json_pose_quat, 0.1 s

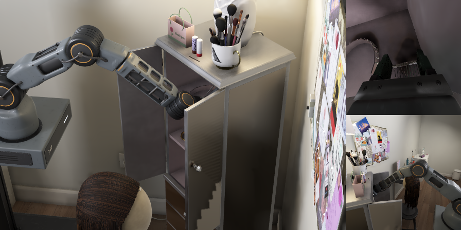R 737 103 27, 68 53 -50, 61 -79 -1, 59. Camera 821 -1441 1127, -13 80 -58, 99 15 -2
{"arm": {"position": [0.737, 0.103, 0.027], "rotation": [0.165, -0.820, -0.278, -0.473], "gripper": 0.059}}

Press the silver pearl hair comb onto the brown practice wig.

{"arm": {"position": [0.715, 0.090, 0.035], "rotation": [0.170, -0.812, -0.275, -0.485], "gripper": 0.049}}
